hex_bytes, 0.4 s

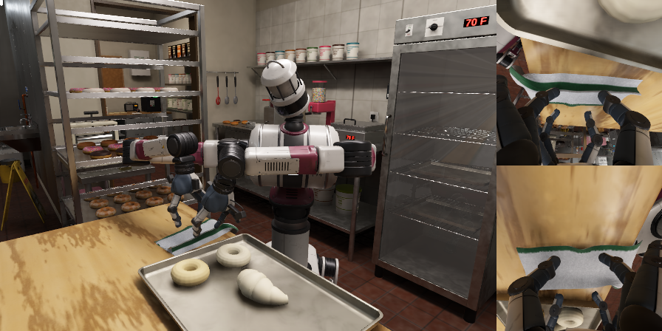R -187 410 956, 4 100 -6, 65 2 76, 60, tips 0 -39 145, 23 101 130, 0 39 147, -23 102 129. L -118 407 881, -33 91 26, -66 -2 -75, 60, tips 0 39 145, 23 -102 129, 0 -39 147, -23 -103 129. Camera 1350, 0 24 97, 100 0 0

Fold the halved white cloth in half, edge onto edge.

8558057DD8008008008508008008008008008008008008008008008006E17E88C380079C7FD851800800800800800800800800800800800800
